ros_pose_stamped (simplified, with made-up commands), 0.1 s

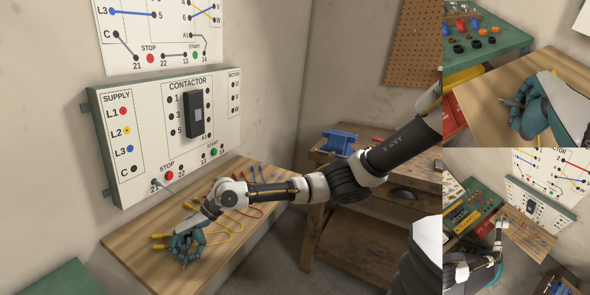R 498 -381 -3, 13 48 -87, 97 -26 0, 0, tips 18 35 106, 19 56 108, 7 44 63, -10 42 57, -21 41 52. Base. Camera 471 105 549, -14 -90 -41, -99 16 -2
pose: {position: {x: 0.4981, y: -0.3808, z: -0.0031}, orientation: {x: -0.767, y: -0.588, z: -0.204, w: 0.154}}
gripper: {position: 0.0003}
thumb: {thumb_x: 0.0180, thumb_y: 0.0347, thumb_z: 0.1059}
index: {index_x: 0.0190, index_y: 0.0565, index_z: 0.1079}
middle: {middle_x: 0.0068, middle_y: 0.0436, middle_z: 0.0631}
ring: {ring_x: -0.0098, ring_y: 0.0419, ring_z: 0.0566}
little: {little_x: -0.0212, little_y: 0.0405, little_z: 0.0517}
base: {forward: 0.0000, left: 0.0000, turn_left: 0.000}

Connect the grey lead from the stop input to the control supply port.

pose: {position: {x: 0.4969, y: -0.3796, z: -0.0028}, orientation: {x: -0.767, y: -0.588, z: -0.205, w: 0.155}}
gripper: {position: 0.0000}
thumb: {thumb_x: 0.0196, thumb_y: 0.0490, thumb_z: 0.0977}
index: {index_x: 0.0216, index_y: 0.0419, index_z: 0.0984}
middle: {middle_x: 0.0068, middle_y: 0.0446, middle_z: 0.0625}
ring: {ring_x: -0.0108, ring_y: 0.0429, ring_z: 0.0559}
little: {little_x: -0.0212, little_y: 0.0415, little_z: 0.0510}
base: {forward: -0.0001, left: 0.0000, turn_left: 0.000}
